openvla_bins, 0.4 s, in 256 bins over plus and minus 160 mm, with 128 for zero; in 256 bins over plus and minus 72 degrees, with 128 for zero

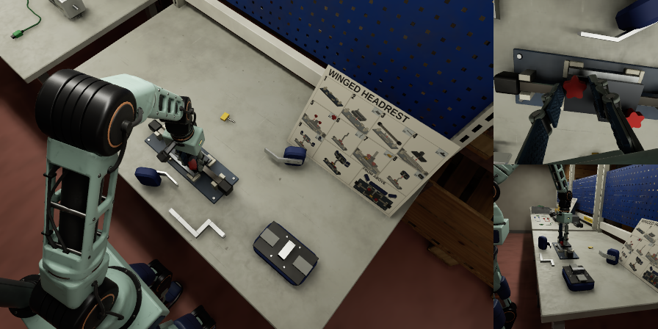R -172 -6 1000, -1 44 90, -94 -30 14, 44. Base. Camera 1830, 0 -44 -90

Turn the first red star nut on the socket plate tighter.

127 113 101 128 126 125 81 128 128 128
